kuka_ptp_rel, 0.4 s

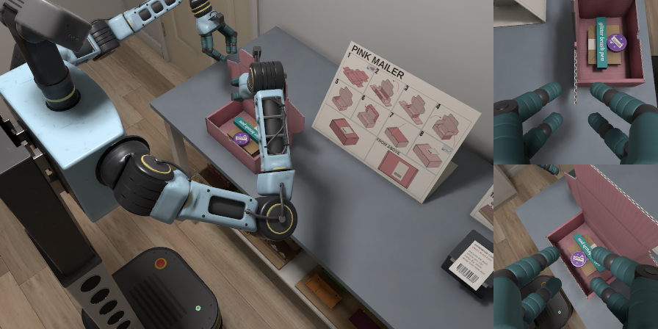R joints 47 38 -34 117 74 -87 94, 480 -72 1097, 26 57 -78, 81 -56 -14, 31, tips 19 -24 131, 19 23 131, -19 24 131, -19 -24 131. L joints 55 30 -35 71 78 -93 23, 589 170 1016, 7 -54 -84, -100 0 -8, 28, tips 19 22 131, 19 -22 131, -19 -22 131, -19 22 131. Torso joints 753. Base. Camera -100 -770 1981, 37 47 -80, 75 -66 -4

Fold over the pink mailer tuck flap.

R: PTP_REL {A1 1.58, A2 -4.59, A3 4.43, A4 -21.09, A5 12.65, A6 0.97, A7 -37.83}
R: GRIP(31.4)
L: PTP_REL {A1 -0.02, A2 0.02, A3 0.02, A4 0.07, A5 0.02, A6 -0.04, A7 0.05}
L: GRIP(28.1)
